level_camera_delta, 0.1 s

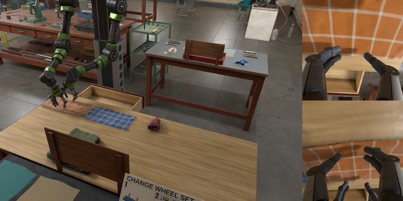R -655 988 1479, 1 100 0, -93 1 36, 55, tips 0 -37 146, 12 35 147, -12 35 147. L -611 987 1595, -1 100 1, -93 -1 36, 55, tips 0 36 145, 12 -36 147, -12 -36 147. Base. Camera 1832, 2 53 85, 100 -3 0

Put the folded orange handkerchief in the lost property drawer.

R500519500500500500501t500500500i500500500m500500500 L500520500500500500501t500500500i500500500m500500500
